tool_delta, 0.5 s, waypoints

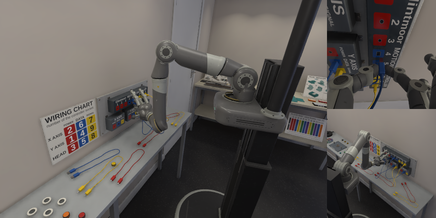R -162 458 1084, -60 -10 79, 5 -100 -9, 6, tips 0 -16 175, 30 95 176, 0 13 177, -30 96 176. Base. Camera 1523, 2 41 91, 100 -6 0

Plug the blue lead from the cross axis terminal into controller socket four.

R504495505500500500494t500528485i500500500m500457472r500500500 B500500500
